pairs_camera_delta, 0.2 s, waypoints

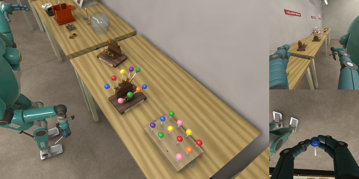R -488 309 1255, -13 78 62, 75 49 -44, 17, tips 0 -17 145, 12 17 146, -12 17 146. L -783 -508 1207, 84 46 -30, -54 74 -40, 126, tips 0 75 145, 12 -74 147, -12 -74 147. Base. Camera 1690, 0 -66 -76

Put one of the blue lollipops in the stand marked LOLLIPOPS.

R: position x=+11 y=-8 z=-23 rotation rx=+3.3 ry=+0.7 rz=-3.6 grip=-15 thumb thumb_x=+0 thumb_y=+22 thumb_z=-10 index index_x=+0 index_y=-20 index_z=-8 middle middle_x=+0 middle_y=-19 middle_z=-7 | L: position x=+0 y=-1 z=-1 rotation rx=+0.1 ry=+0.1 rz=-0.1 | base forward=+0 left=+0 turn_left=+0.0
